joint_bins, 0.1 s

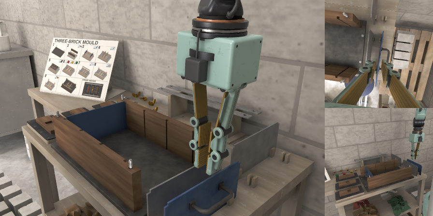R joints 33 31 118 5 32 -31, 580 -336 156, 1 4 -100, -10 -99 -4, 19. Torso joints 159. Base. Camera 164 -610 448, 68 65 -35, 69 -73 -2

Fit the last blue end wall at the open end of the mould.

128 129 129 128 126 128 28 128 128 128 128
